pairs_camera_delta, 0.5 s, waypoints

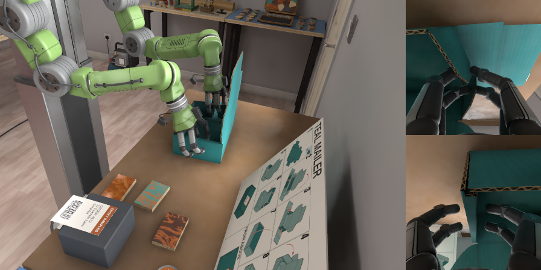R -6 42 893, 41 81 42, 26 -54 80, 41, tips 19 -29 131, 18 28 131, -18 28 130, -18 -28 131. L 57 -94 1102, 14 85 51, 33 -53 78, 2, tips 20 1 142, 18 -18 146, -18 -11 136, -18 9 135. Base. Camera 593, 6 -81 -58

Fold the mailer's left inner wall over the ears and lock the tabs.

R: position x=+0 y=+0 z=+0 grip=-15 thumb thumb_x=+0 thumb_y=+7 thumb_z=+0 index index_x=+0 index_y=-9 index_z=+0 middle middle_x=+0 middle_y=-9 middle_z=+0 ring ring_x=+0 ring_y=+9 ring_z=+0 | L: position x=+5 y=-54 z=-19 rotation rx=-1.3 ry=-2.8 rz=-1.3 grip=+61 thumb thumb_x=-1 thumb_y=+40 thumb_z=+5 index index_x=+0 index_y=-24 index_z=+2 middle middle_x=+0 middle_y=-15 middle_z=-5 ring ring_x=+0 ring_y=+16 ring_z=-4
